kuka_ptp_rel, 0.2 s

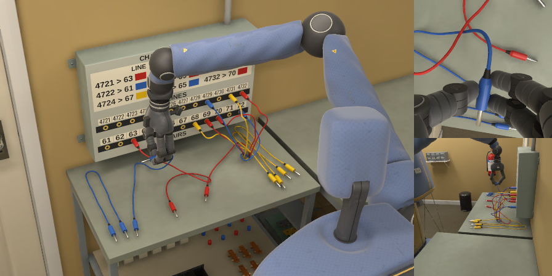R joints 119 12 -118 88 -65 30 -21, 831 41 171, 0 7 -100, -99 -12 0, 9, tips 0 -15 176, 15 17 177, -15 16 177. Torso joints 596. Base. Camera -484 616 1312, 69 -40 -60, -48 -88 3

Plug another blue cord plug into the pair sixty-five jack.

PTP_REL {A1 -1.02, A2 1.79, A3 1.70, A4 0.21, A5 -1.81, A6 -2.23, A7 13.98}
GRIP(0.0)
